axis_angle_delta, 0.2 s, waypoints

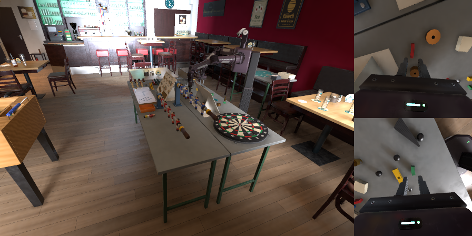R 515 -38 92, 0 0 -100, -99 -10 0, 27. L 597 347 103, -1 -1 -100, 27 -96 1, 27. Base. Camera 139 2316 852, 26 -83 -50, -95 -31 2

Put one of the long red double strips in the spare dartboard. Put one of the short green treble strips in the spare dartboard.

right position: 0.0 0.0 -0.1; rotation: -0.87 0.01 0.49 0.1
left position: 0.0 0.1 -1.1; rotation: 0.44 -0.89 0.13 0.3
base: 0.0 0.0 0.0
